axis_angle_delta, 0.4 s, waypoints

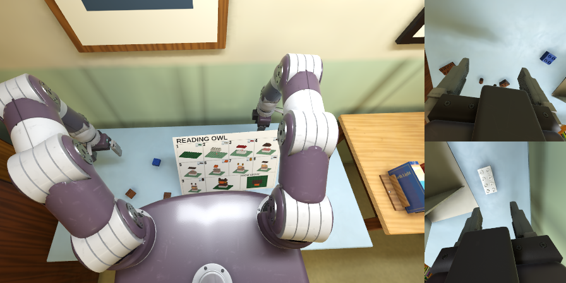R 496 -275 118, -1 0 -100, 99 -14 -1, 54. L 417 397 143, 0 0 -100, 0 -100 0, 94. Base. Camera 9 -6 920, 48 -5 -88, -10 -99 0

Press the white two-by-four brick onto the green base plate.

right position: -0.8 4.1 -5.9; rotation: 0.04 -0.11 0.99 4.6
left position: 0.0 0.0 0.0; rotation: 1.00 -0.07 0.02 0.2
base: 0.0 0.0 0.0
